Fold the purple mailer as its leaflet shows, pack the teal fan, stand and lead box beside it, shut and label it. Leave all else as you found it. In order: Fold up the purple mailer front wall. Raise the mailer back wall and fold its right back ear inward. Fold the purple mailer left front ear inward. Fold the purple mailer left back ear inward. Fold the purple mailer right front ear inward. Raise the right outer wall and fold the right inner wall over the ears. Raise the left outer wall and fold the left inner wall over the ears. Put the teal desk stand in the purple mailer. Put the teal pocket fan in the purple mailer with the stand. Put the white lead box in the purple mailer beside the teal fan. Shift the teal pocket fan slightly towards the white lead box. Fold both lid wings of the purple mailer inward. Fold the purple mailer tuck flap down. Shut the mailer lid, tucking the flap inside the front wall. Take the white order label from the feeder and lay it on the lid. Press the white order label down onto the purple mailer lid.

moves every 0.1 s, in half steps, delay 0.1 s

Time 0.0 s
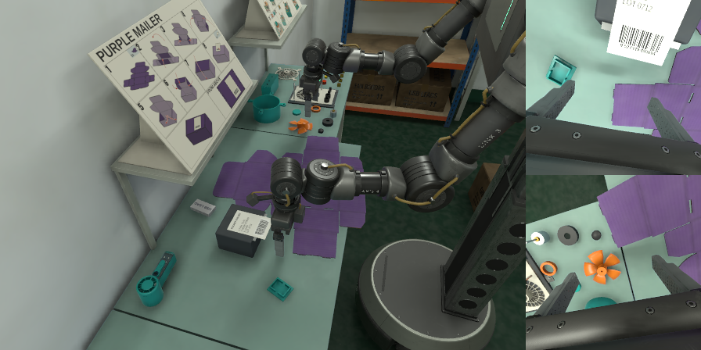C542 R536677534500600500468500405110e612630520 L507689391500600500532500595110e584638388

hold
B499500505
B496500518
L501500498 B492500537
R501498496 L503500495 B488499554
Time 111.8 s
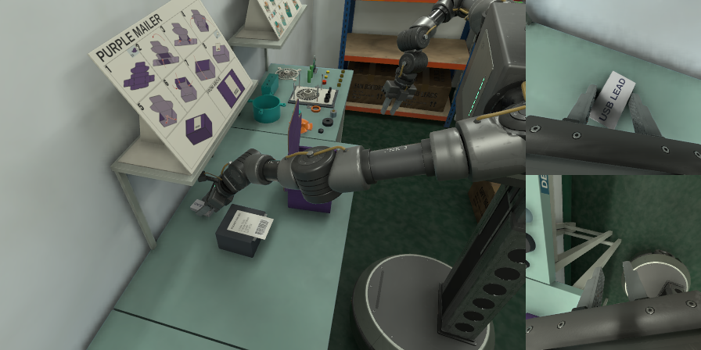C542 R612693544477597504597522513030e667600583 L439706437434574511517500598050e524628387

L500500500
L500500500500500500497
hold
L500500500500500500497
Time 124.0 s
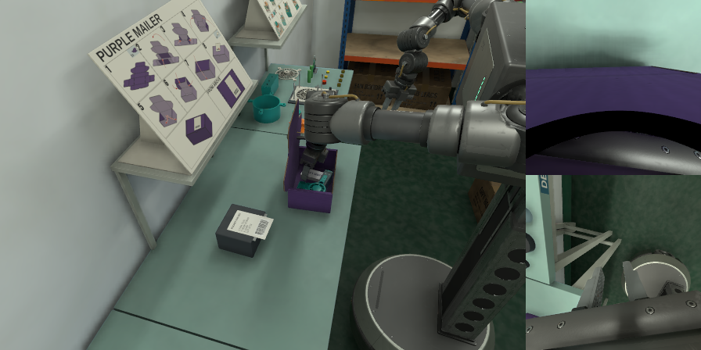C542 R612693544478597504597522513030e667599583 L528707474484598507545501589052e531611416

L502446497502510501500
L506418495507528507500
L510408490509546511500e466426458
L511402483510560514500
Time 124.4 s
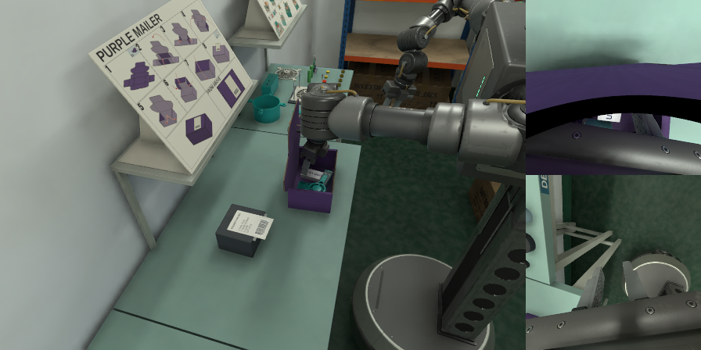C542 R612693544477597504597522513030e667599583 L529698473483598510552501585052e528605412

L513414477508566513496
L512448467502572504500
L511484459493578496492
L509504451488582492500e481486443
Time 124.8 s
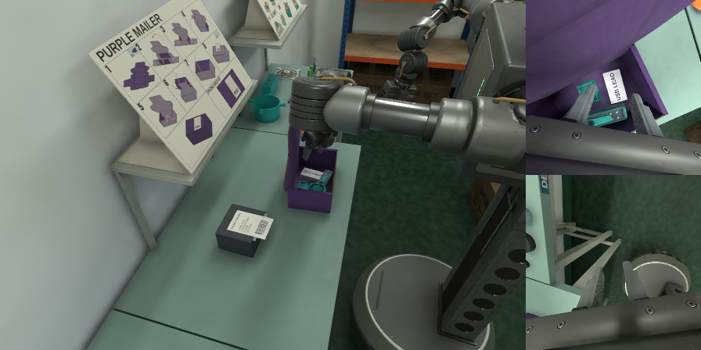C542 R612693544477597504597522513030e667599583 L531681469483596523584502554049e521592401

L509506448488584492496e487480455
L510506446488584492500
L512506447488582492496
L510506446487582494500
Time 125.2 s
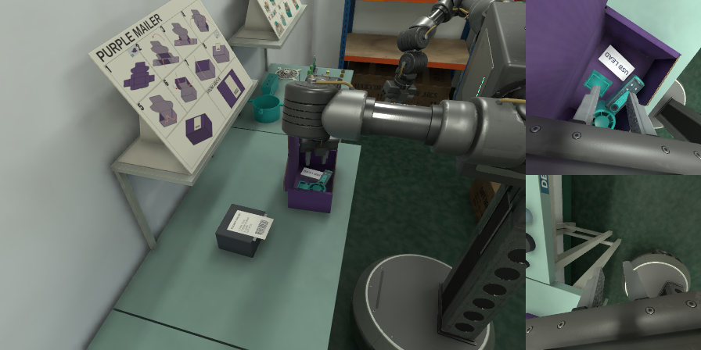C542 R612693544478597504597522513030e667599583 L533682460498598521600500507040e518589391

L507506447487578494500
L505504465492552494500
L503500485497522498500
L501500498
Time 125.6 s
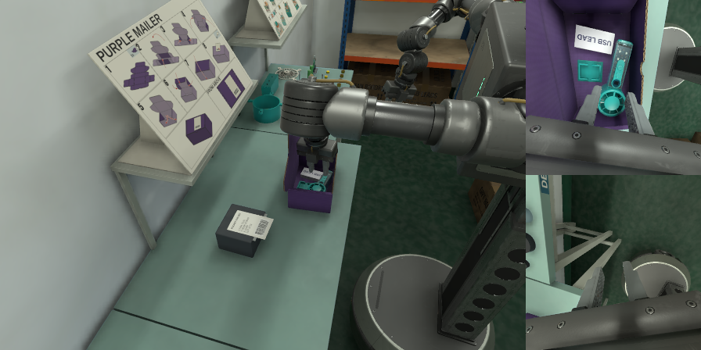C542 R612693544477597504597522513030e667599583 L534683449512599510588494452036e518586389

hold
hold
hold
L502520501
L505540503e503522514
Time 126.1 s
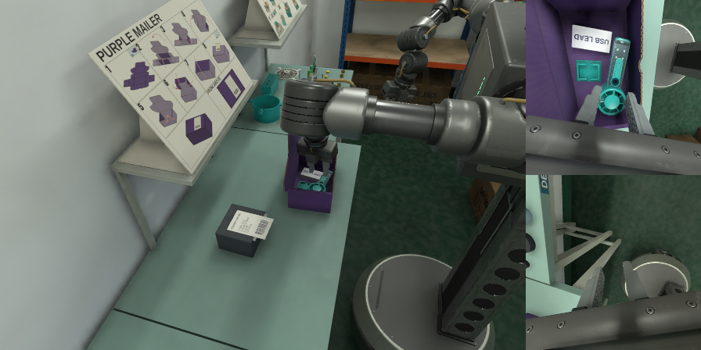C542 R612693544477597504597522513030e667599583 L534683449512599509587494451036e518586389

L507554504e503534517
L507550504
L507544504
L505534503
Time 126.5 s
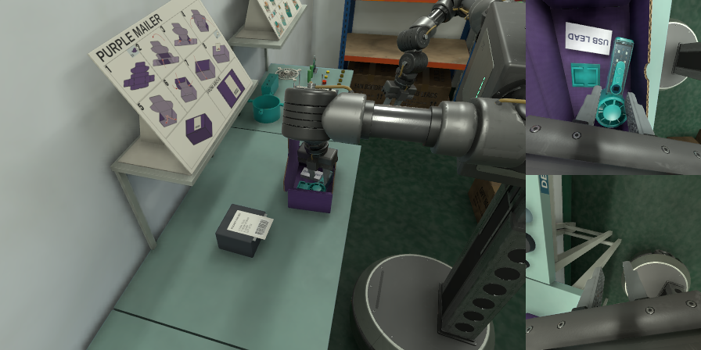C542 R612693544478597504597522513030e667599583 L536692450513599509587493451036e518592391

L503528502
L504524501
L503528502
L503524502
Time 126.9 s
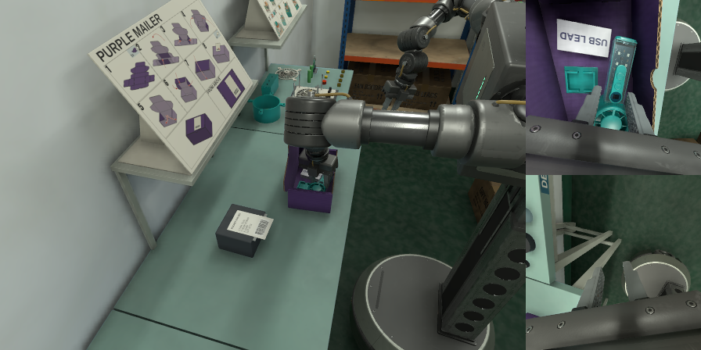C542 R612693544477597504597522513030e667599583 L537698450513599509587493451036e519597393

L502514501
hold
L500500500
hold
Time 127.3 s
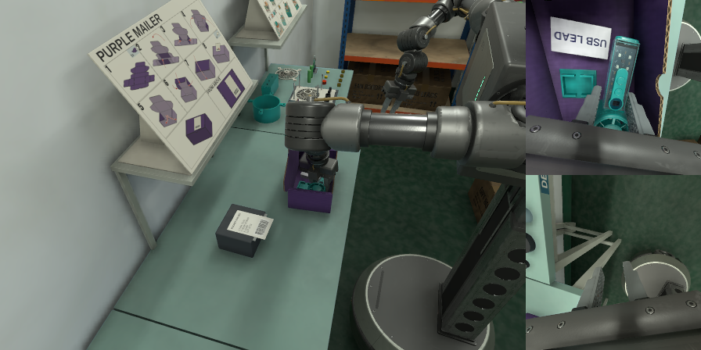C542 R612693544478597504597522513030e667599583 L537702451513599509587494451036e519600393

hold
L500500500500500500497
hold
hold
L501500498500500500497
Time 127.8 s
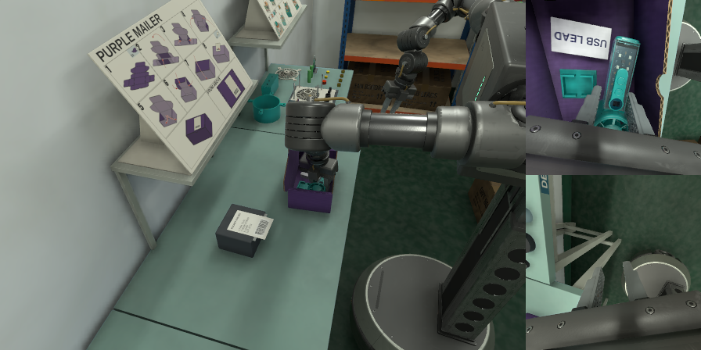C542 R612693544477597504597522513030e667599583 L537702451512599509587494451033e519600393

hold
L500500500500500500497
hold
L500500500500500500497
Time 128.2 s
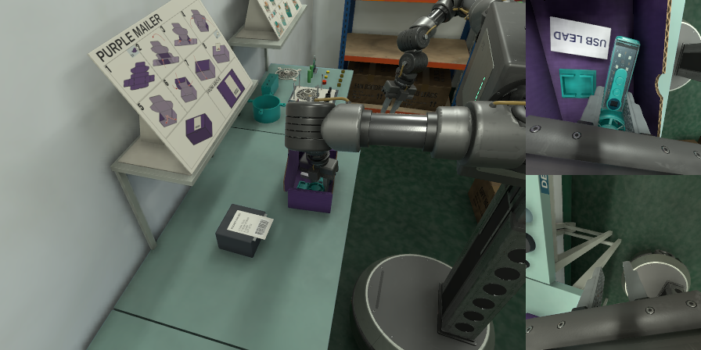C542 R612693544477597504597522513030e667599583 L537702451512599509587494451029e519600393

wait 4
L499498502501496503500
L499496504502492504500
L500496507504488505500
L499498509504484505500
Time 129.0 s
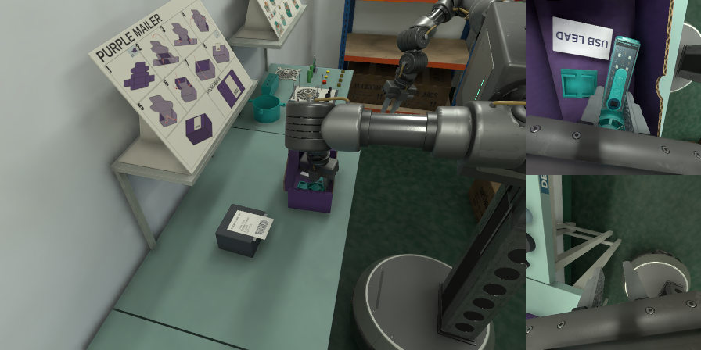C542 R612693544478597504597522513030e667599583 L537701451511599510588495453028e519600393

L500500510502484504500
L500500510502484504500
L500500507501488503500
L499502504501490503500
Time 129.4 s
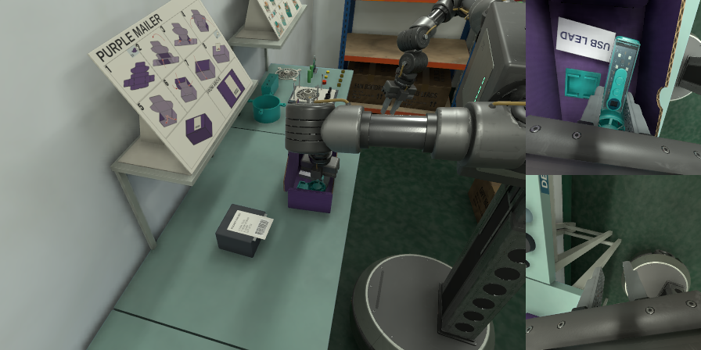C542 R612693544477597504597522513030e667599583 L537701453507599513593499463028e519601393

L499502502501494503500
hold
hold
L500500500500500500508
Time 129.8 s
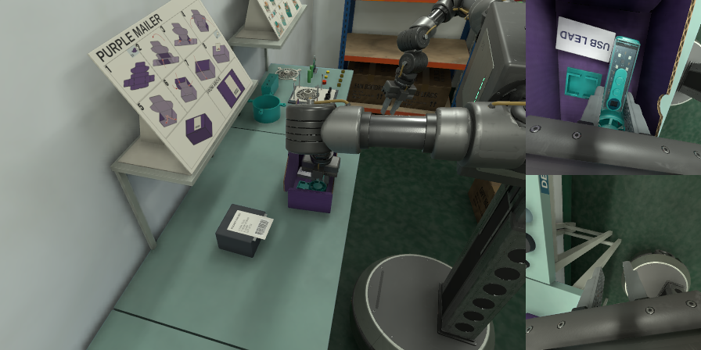C542 R612693544477597504597522513030e667599583 L537702454504599514594500467028e519601394

hold
hold
L500498500
hold
hold
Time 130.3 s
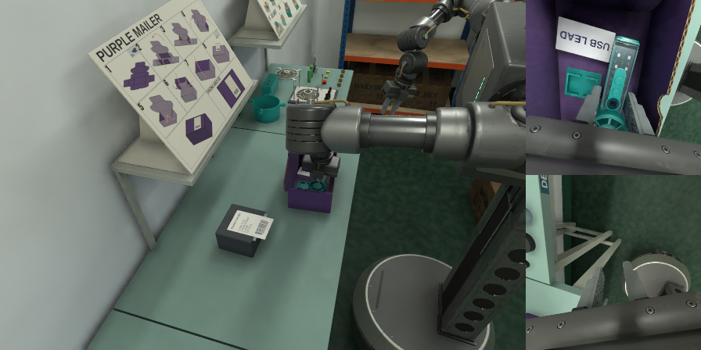C542 R612693544477597504597522513030e667599583 L537702454504599514594500467036e519601394

hold
R467474478504466498503 L500472500e497472501
R432450454509432494506 L500442500
R407436444512412493500 L499410502
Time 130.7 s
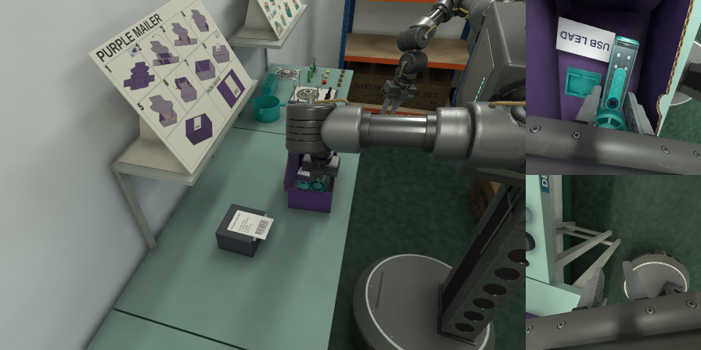C542 R612693544478597504597522514030e664599583 L537701454504599513594500467036e519600394

R403440446512412493504 L499400497500504500503
R399442449512410493500e364462480 L500404486501528503500
R397446452511410495503e369452472 L501420470498554506500
R392450456508410496500e384450465 L496436459499574509500
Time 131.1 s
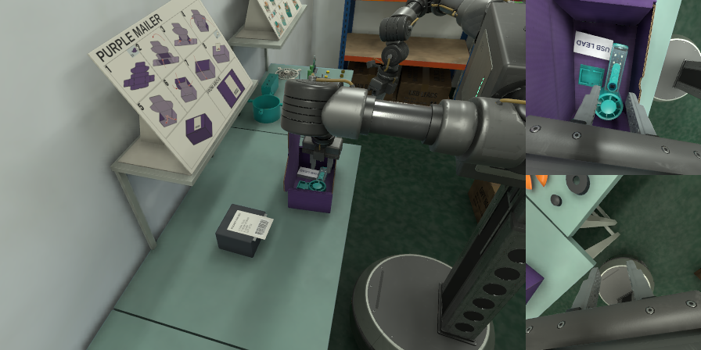C542 R594681533481598498572515568040e636595581 L537684454504599514594501465039e518585391

R388454458507412497504e392438456 L488444453500584510504
R380454460508412498500e397440452 L478442454502588508500
R379456461507412500504e401452443 L473442455502588508503
R380464462507412500500e408468440 L465444459499588509500
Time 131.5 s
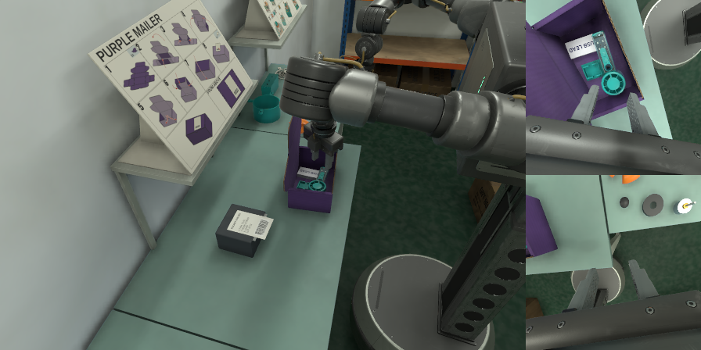C542 R569670524487599494512508599047e613583573 L535669444504599511557507418043e518572383

R378466466507410500505e407468430 L460442463499588509503
R379470464507410500500e407470420 L453446466499588509500
R382474461507410500500e409470409 L449448468502588508503
R391476455509412501500 L445454467500588507500
